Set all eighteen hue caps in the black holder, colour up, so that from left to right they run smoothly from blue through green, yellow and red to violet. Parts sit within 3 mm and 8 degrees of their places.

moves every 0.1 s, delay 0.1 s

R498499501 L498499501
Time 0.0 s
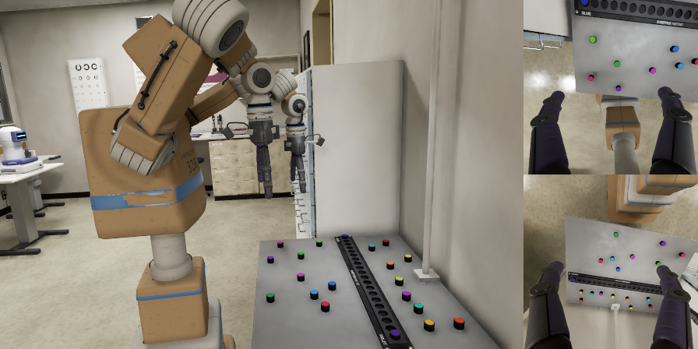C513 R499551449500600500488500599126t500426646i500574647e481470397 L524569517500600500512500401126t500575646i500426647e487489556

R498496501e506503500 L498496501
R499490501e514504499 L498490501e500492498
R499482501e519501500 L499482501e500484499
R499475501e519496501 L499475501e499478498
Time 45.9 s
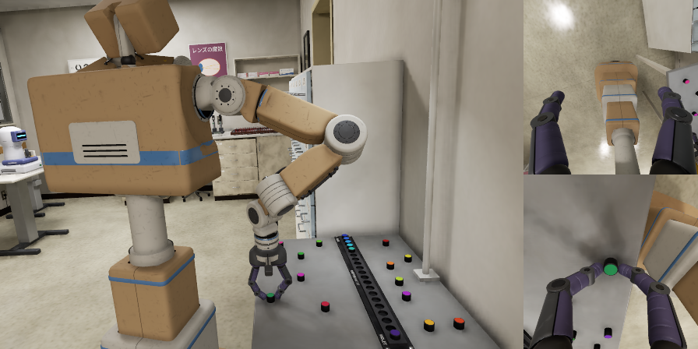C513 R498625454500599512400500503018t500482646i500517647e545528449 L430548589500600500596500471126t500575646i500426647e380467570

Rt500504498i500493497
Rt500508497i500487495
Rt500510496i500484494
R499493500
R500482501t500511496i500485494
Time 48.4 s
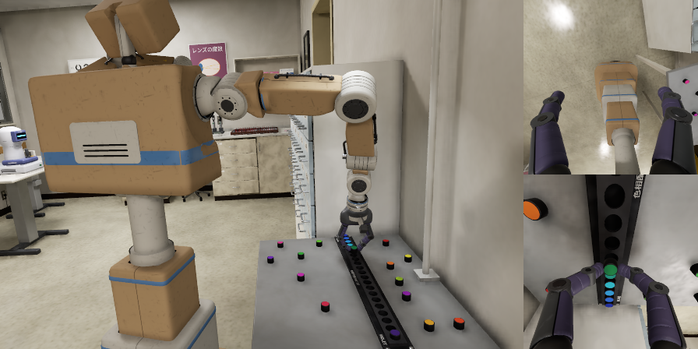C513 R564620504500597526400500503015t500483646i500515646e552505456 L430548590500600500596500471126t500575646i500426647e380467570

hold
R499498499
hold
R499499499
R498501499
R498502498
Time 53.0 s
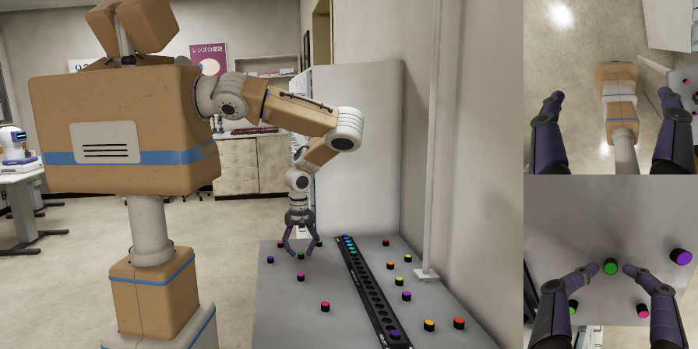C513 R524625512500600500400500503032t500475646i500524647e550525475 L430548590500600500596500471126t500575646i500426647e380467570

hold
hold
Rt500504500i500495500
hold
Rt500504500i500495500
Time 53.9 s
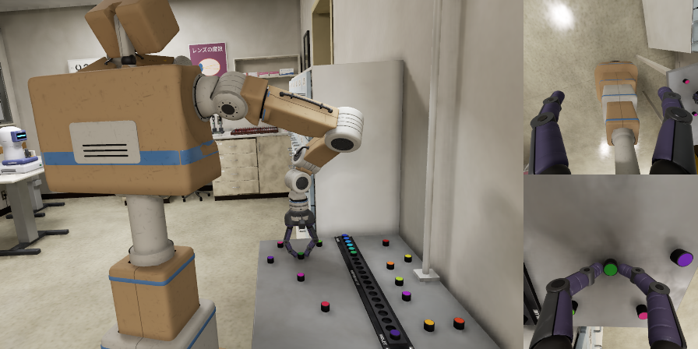C513 R524625512500600500400500503018t500482646i500517647e550525475 L430548590500600500596500471126t500575646i500426647e380467570

Rt500504498i500493497
Rt500508497i500487495
Rt500510496i500484494
R499493499
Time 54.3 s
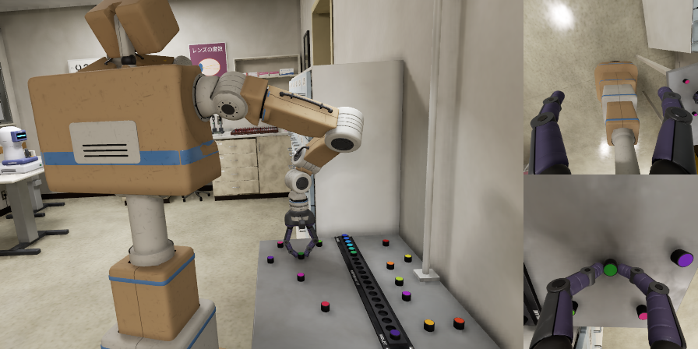C513 R524625512500600500400500503016t500483645i500516646e550525475 L430548590500600500596500471126t500575646i500426647e380467570

R500484499501500500500t500510496
R508477496502500500500
R522474491503500500500
R535479487504500500500
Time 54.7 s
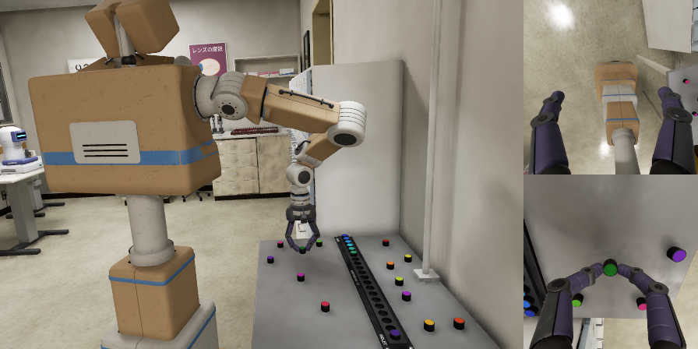C513 R526619511500600502400500503015t500483645i500515646e551522473 L430548590500600500596500471126t500575646i500426647e380467570

R542489484504500500500
R546495482505500500500
R547498482505499500500
R547498482505499500500
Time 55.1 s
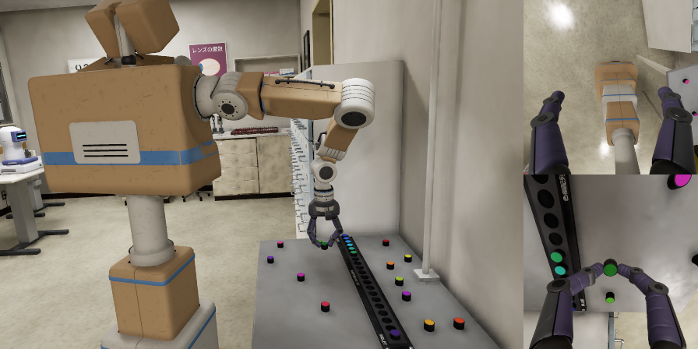C513 R544615504500600508400500503015t500483645i500515646e553509461 L430548589500600500596500471126t500575646i500426647e380467570

R545499483504500499500
R538502486504501499500
R525507490
R513510494
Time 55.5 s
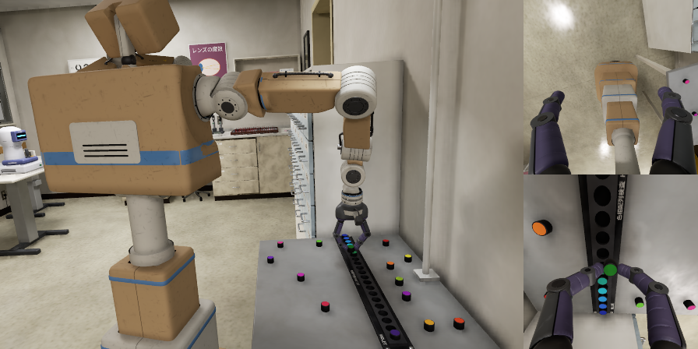C513 R562616498500599513400500503015t500483645i500515646e552502456 L430548589500600500596500471126t500575646i500426647e380467570

R504510497501500500500
R499506499
R498502499
R498499500500500499500
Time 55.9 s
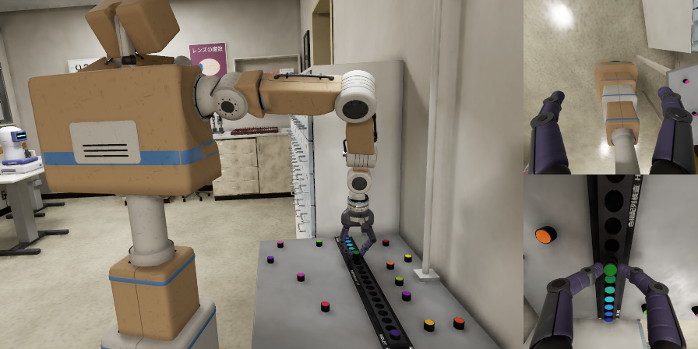C513 R564620497500599514400499503015t500483645i500515646e553505457 L430548590500600500596500471126t500575646i500426647e380467570

hold
R499498499
R499500499
R498502499
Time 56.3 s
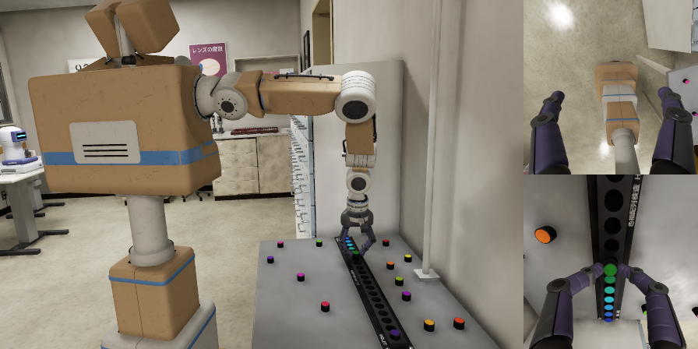C513 R564620497501599514400500503015t500483645i500515646e553505457 L430548590500600500596500471126t500575646i500426647e380467570

R498503499
R498502498
R498501499498500500500
R498502501495500500500
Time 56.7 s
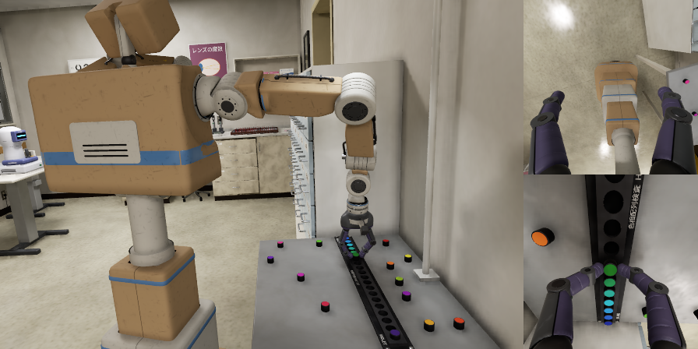C513 R564622497501599514400500503015t500483645i500515646e553506457 L430548590500600500596500471126t500575646i500426647e380467570

R499502502494500500500
R499500501
hold
hold
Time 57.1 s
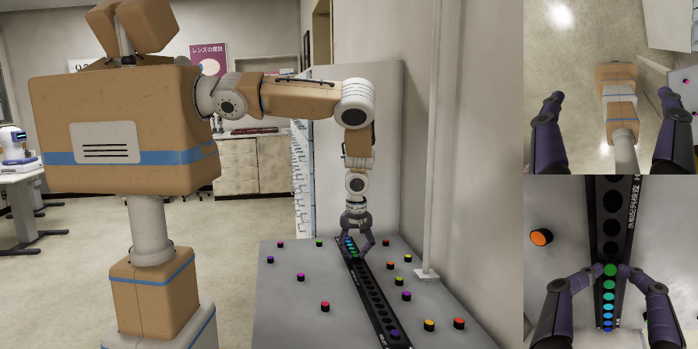C513 R563623497500600508400500503015t500483645i500515646e553509459 L430548590500600500596500471126t500575646i500426647e380467570

Rt500505498i500492497
Rt500499500i500499500
Rt500498500i500502500
Rt500497500i500505500
Rt500495500i500508500
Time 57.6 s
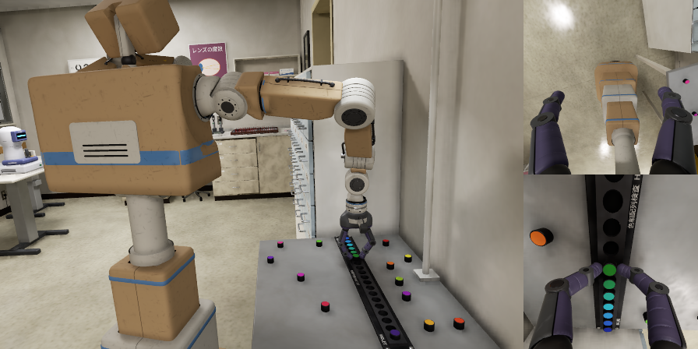C513 R563623497500600508400500503019t500480646i500516646e553509459 L430548590500600500596500471126t500575646i500426647e380467570

Rt500494500i500509501
Rt500497500i500509501
Ri500504501
R499493500i500500501
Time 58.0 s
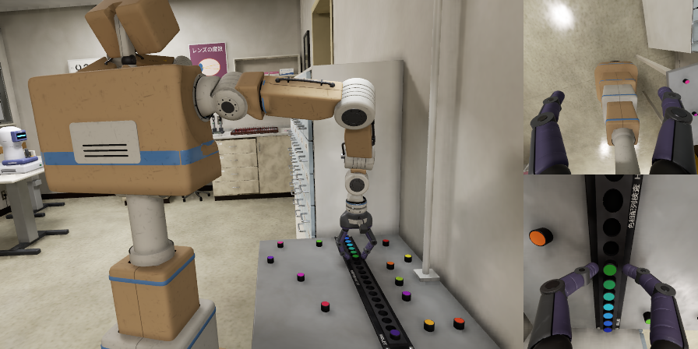C513 R563623498500600508400500503033t500475646i500525646e553509459 L430548589500600500596500471126t500575646i500426647e380467570

R498484500i500499500
R493479509
R484481521501500500500
R477486534
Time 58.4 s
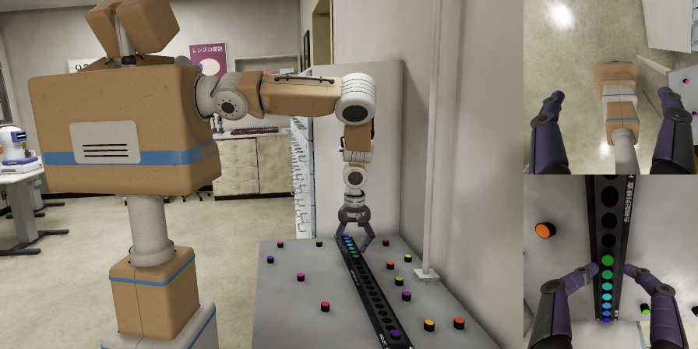C513 R562618500501600508400500503032t500475646i500524647e553506458 L430548589500600500596500471126t500575646i500426647e380467570

R473492538501500500500
R471497541501500500500
R472499540502500500500
R473499540
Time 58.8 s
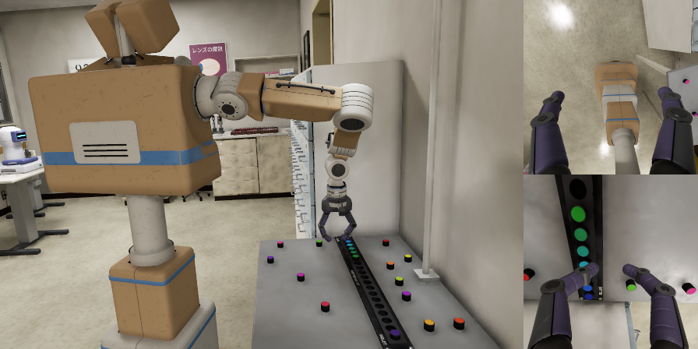C513 R551615517500600510400500503032t500475646i500524647e553512464 L430548590500600500596500471126t500575646i500426647e380467570

R473501537501500500500e497518532
R478504531501500500500e496516529
R486508520
R492508509501500500500
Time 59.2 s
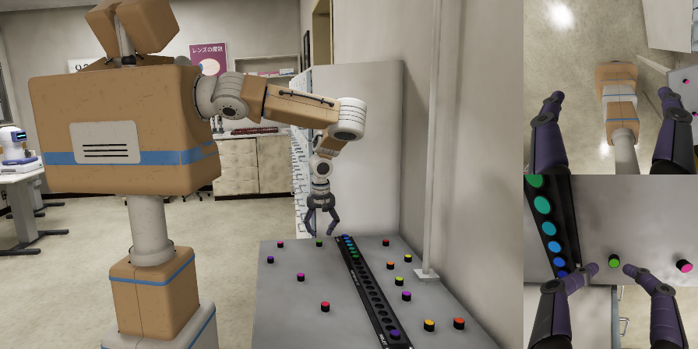C513 R542617531500599511400500503032t500475646i500524647e552519476 L430548590500600500596500471126t500575646i500426647e380467570

R496504503
hold
hold
hold
R499506499
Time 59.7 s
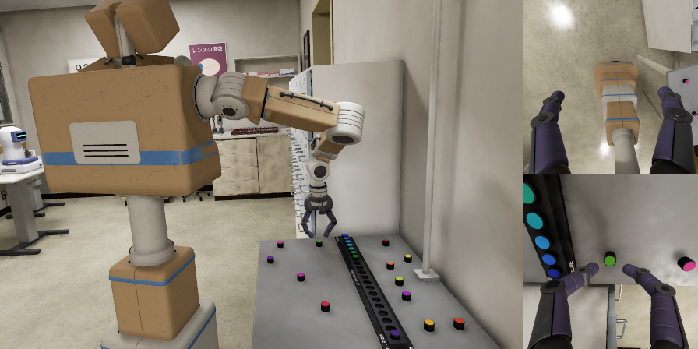C513 R541619533500599512400500503032t500475646i500524647e551522478 L430548589500600500596500471126t500575646i500426647e380467570

R500513499
R500514499
R499511499
hold
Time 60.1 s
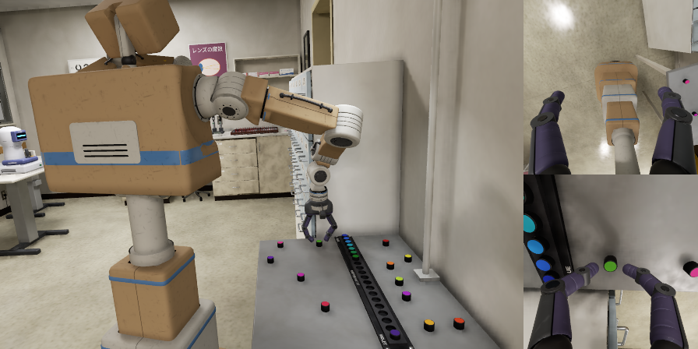C513 R541623533500599512400500503032t500475646i500524647e551524479 L430548590500600500596500471126t500575646i500426647e380467570

hold
R499498500
hold
Rt500504500i500495500
hold
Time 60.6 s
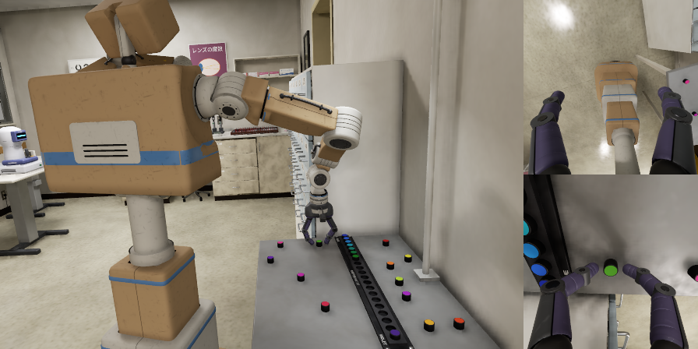C513 R542625532500599512400500503032t500475646i500524647e550525479 L430548590500600500596500471126t500575646i500426647e380467570

Rt500504500i500495500
Rt500504500i500495500
Rt500504500i500495500
Rt500504500i500495500
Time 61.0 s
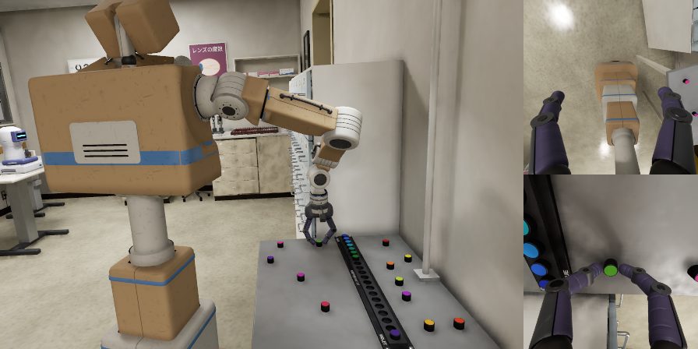C513 R541625533500599512400500503020t500481646i500518647e550525479 L430548590500600500596500471126t500575646i500426647e380467570

Rt500499501i500499500
Rt500503499i500494498
Rt500507497i500488495
Rt500511495i500484493
R499497499t500510496
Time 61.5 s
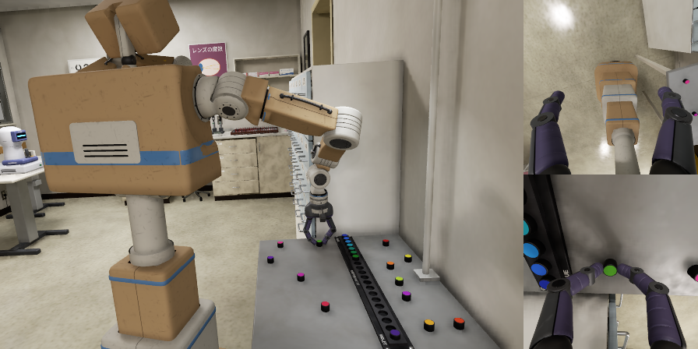C513 R542625533500599512400500503017t500482646i500516646e550525479 L430548590500600500596500471126t500575646i500426647e380467570

R499488498t500510496i500485494
R501478495501500500500
R508474481503500500500
R516477466504500500500
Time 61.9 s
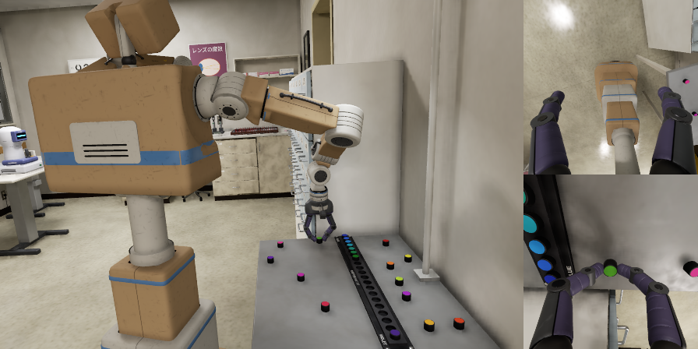C513 R542621532500599513400500503015t500483645i500515646e551523478 L430548590500600500596500471126t500575646i500426647e380467570

R521485456504500500500
R523493452504500500500
R524498451504500500500
R525499451504500500500
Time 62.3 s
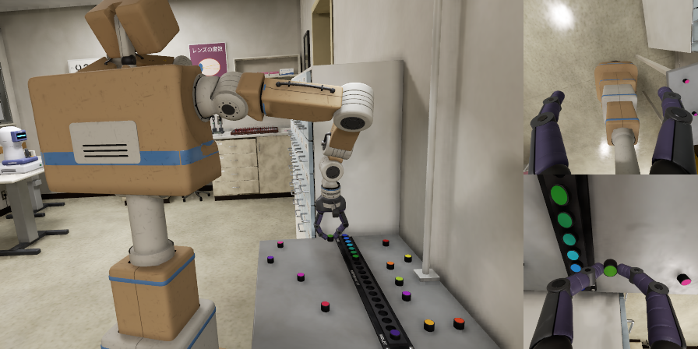C513 R550615516501598518400500503015t500483645i500515646e553509462 L430548589500600500596500471126t500575646i500426647e380467570

R525499452504499500500
R523500453504499500500
R518504463504500500500
R512508475
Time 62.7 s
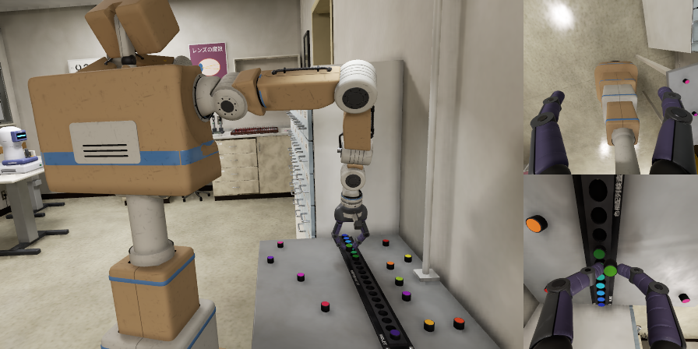C513 R560616496500597523400500502015t500483645i500515646e552498453 L430548590500600500596500471126t500575646i500426647e380467570

R505510488
R500509496
R498505500
hold
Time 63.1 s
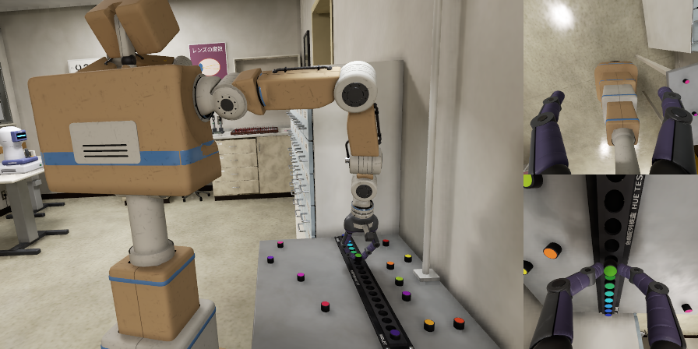C513 R563620490500597525400500502015t500483645i500515646e552499453 L430548590500600500596500471126t500575646i500426647e380467570

hold
hold
R498501500
R498503500
R499503498
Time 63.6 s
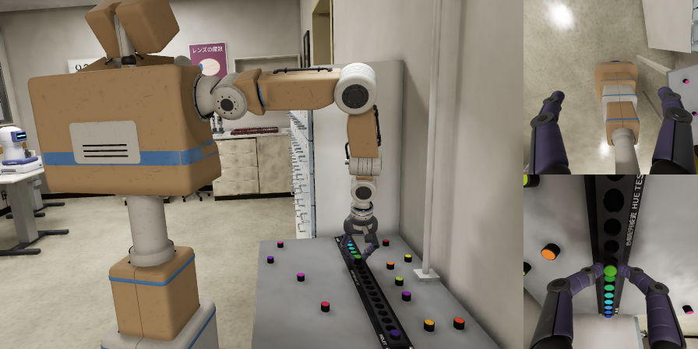C513 R563621490500597526400500503015t500483645i500515646e552500453 L430548589500600500596500471126t500575646i500426647e380467570

R499501497
R498501499497500500500
R498502501495500500500
R499501501496500499500
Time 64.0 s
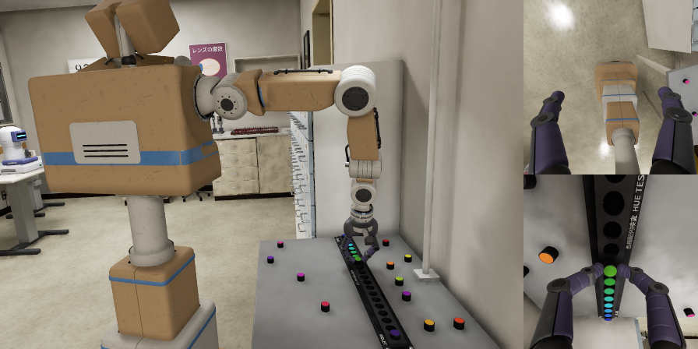C513 R563622490500597524400500502015t500483645i500515646e552502453 L430548589500600500596500471126t500575646i500426647e380467570

hold
R499499500499500500500
hold
hold
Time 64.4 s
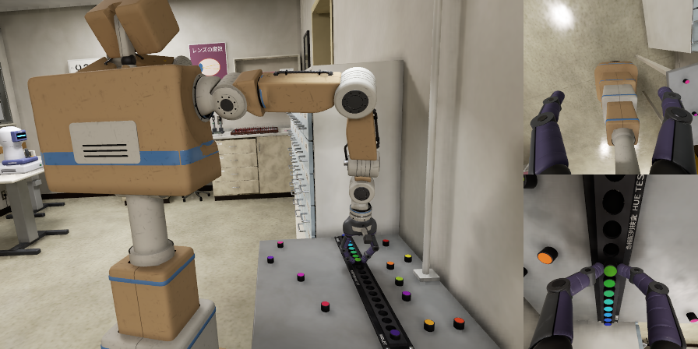C513 R563623490501598520400500502015t500483645i500515646e552503454 L430548590500600500596500471126t500575646i500426647e380467570

Rt500508497i500489496
Rt500503499i500496499
Rt500499500i500501500
Rt500497500i500503500
Rt500495500i500505500
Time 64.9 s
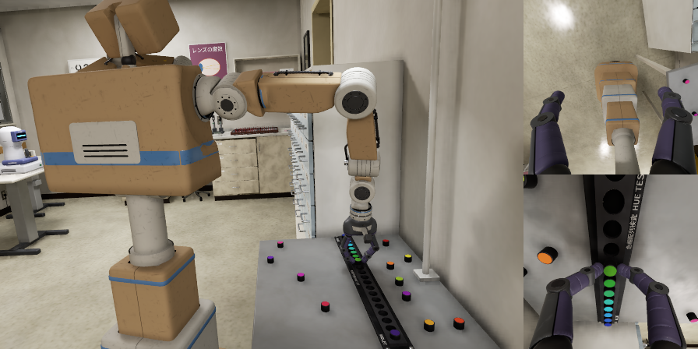C513 R563623490500598520400500503017t500482645i500516646e552503454 L430548589500600500596500471126t500575646i500426647e380467570

Rt500494500i500508500
Rt500496501i500509501
Ri500509501
R499497499i500502500
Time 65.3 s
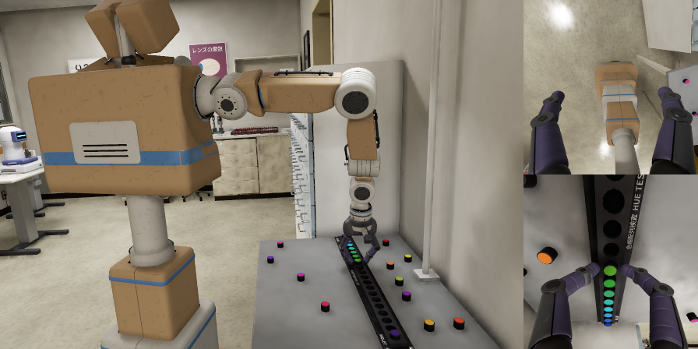C513 R563623490500598520400500502030t500476646i500523646e552503454 L430548589500600500596500471126t500575646i500426647e380467570

R499489498i500499500
R502480496499500500500
R512479485496500500500
R522483473493500500500
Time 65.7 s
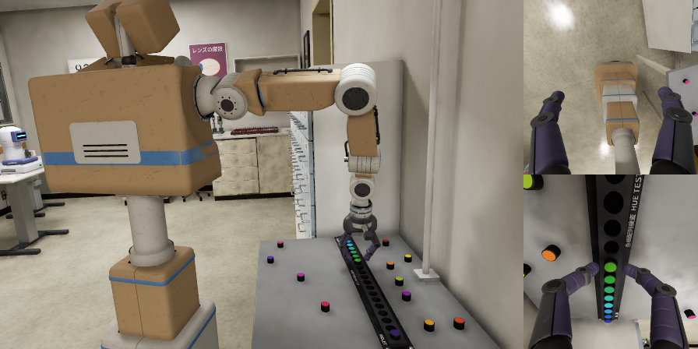C513 R564619489501598519400500503032t500475646i500525646e552500453 L430548590500600500596500471126t500575646i500426647e380467570

R529490465492500500500
R531495463492500500500
R530500463492500500500
R527502466492500500500
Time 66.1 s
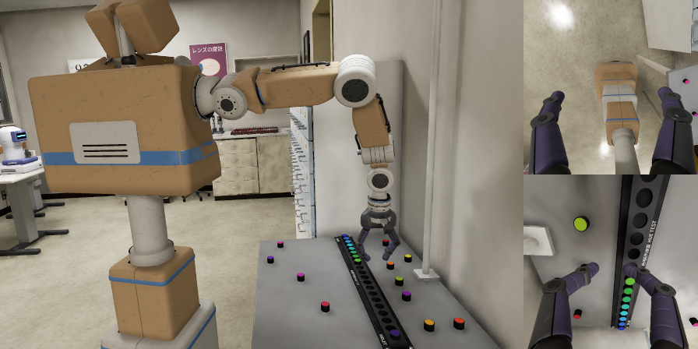C513 R575615476500600509400500503032t500475646i500524646e551496452 L430548589500600500596500471126t500575646i500426647e380467570

R519506475494500500500
R511509485496500500500
R504506493498500499500
hold
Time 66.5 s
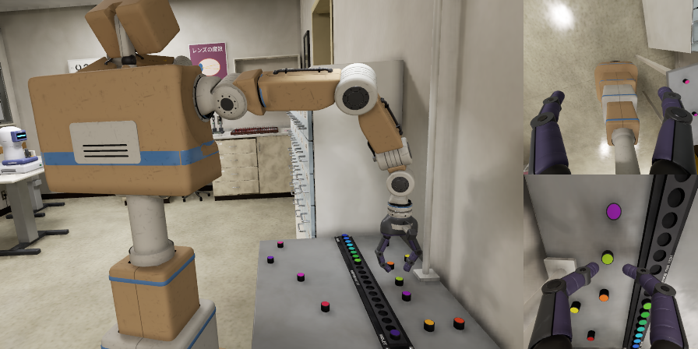C513 R584618466499600501400499502032t500475646i500524646e552501454 L430548589500600500596500471126t500575646i500426647e380467570

R499499499
hold
hold
R499506500
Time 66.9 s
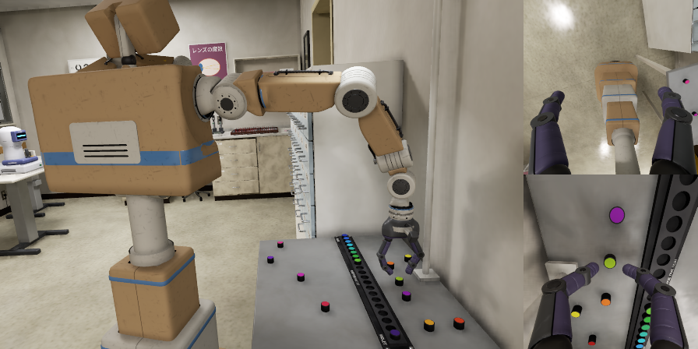C513 R584619465500600500400500502032t500475646i500524646e552502454 L430548590500600500596500471126t500575646i500426647e379467570

R499513501
R499514500
R499510500
R498505499
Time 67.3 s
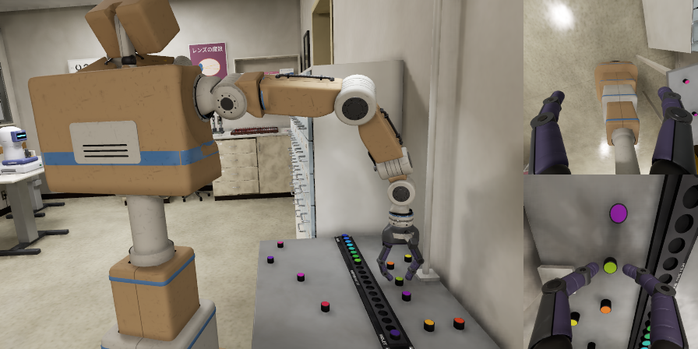C513 R585624465500600500400500503032t500475646i500524646e552506456 L430548590500600500596500471126t500575646i500426647e380467570

hold
hold
hold
R499498500t500506499i500496500
hold
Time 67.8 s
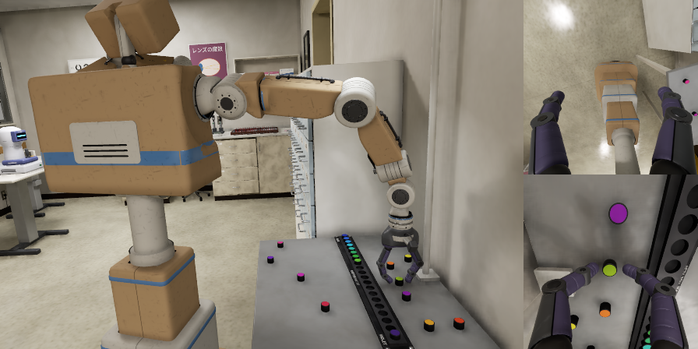C513 R584625465500600500400500502032t500475646i500524646e552508456 L430548589500600500596500471126t500575646i500426647e380467570

Rt500505500i500496500
Rt500504500i500496500
Rt500504500i500496500
Rt500505500i500496500
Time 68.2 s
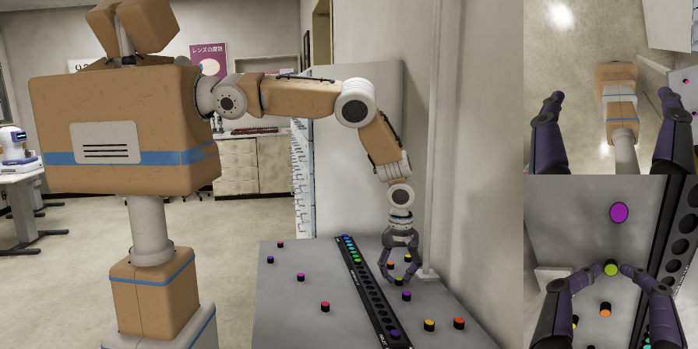C513 R584625466500600500400500502021t500482646i500520646e552508456 L430548590500600500596500471126t500575646i500426647e380467570

Rt500501500i500498500
Rt500504498i500492497
Rt500508496i500485494
Rt500510496i500484494
R499496499t500510496
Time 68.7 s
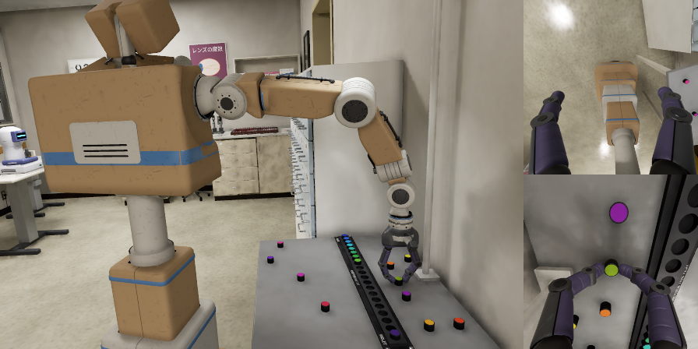C513 R584625466500600500400500502016t500484645i500517646e552508456 L430548590500600500596500471126t500575646i500426647e380467570

R497487500501500500500t500510496
R494477503502500500500
R481474513504500500500
R468477524506500500500
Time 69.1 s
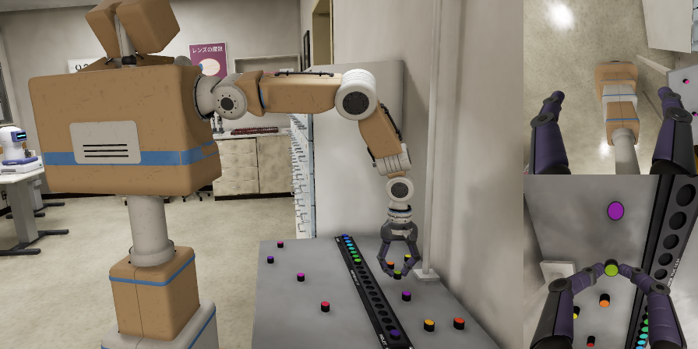C513 R583620467500600502400500503016t500484645i500517646e552503454 L430548589500600500596500471126t500575646i500426647e380467570

R460486532507500500500
R459495533507500500500
R466504526506500501500
R476509519504500501500
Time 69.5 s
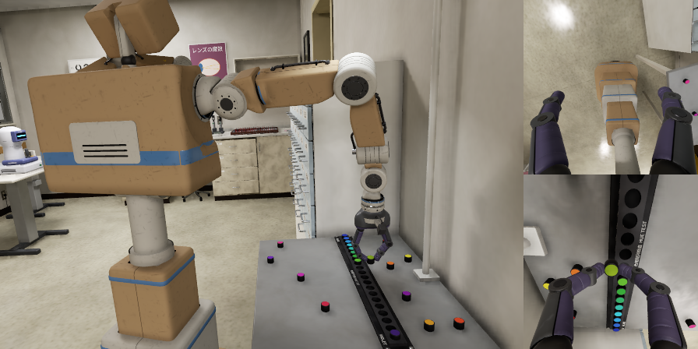C513 R568615480501599511400501503016t500485645i500517646e551495452 L430548590500600500596500471126t500575646i500426647e380467570

R487511509
R494509503501500500500
R498505499501500500500
hold
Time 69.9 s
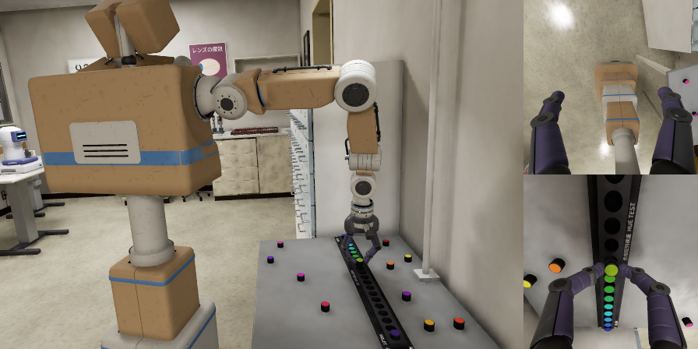C513 R563620484500599514400500503016t500485645i500517646e552499453 L430548589500600500596500471126t500575646i500426647e380467570

hold
hold
R499501500
R500503500
R500503498
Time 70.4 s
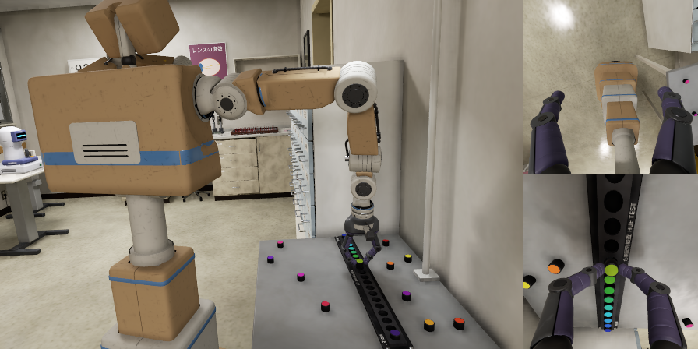C513 R563621484500599514400500503016t500485645i500517646e552499453 L430548590500600500596500471126t500575646i500426647e380467570

R499501497
R498502499497500500500
R498502502494500500500
R499501502495500500500
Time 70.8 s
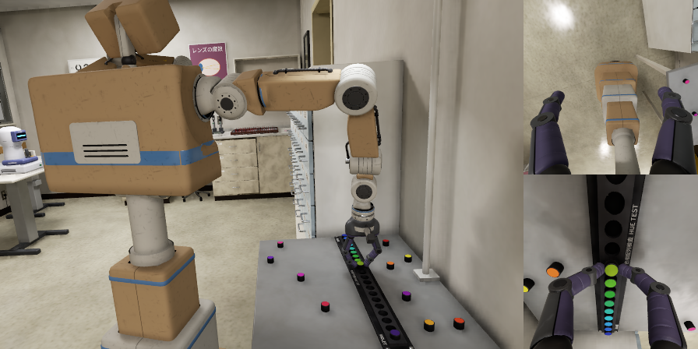C513 R563622483500599513400500503016t500485645i500517646e552501454 L430548589500600500596500471126t500575646i500426647e380467570

hold
hold
Rt500507497i500489496
Rt500503499i500496499
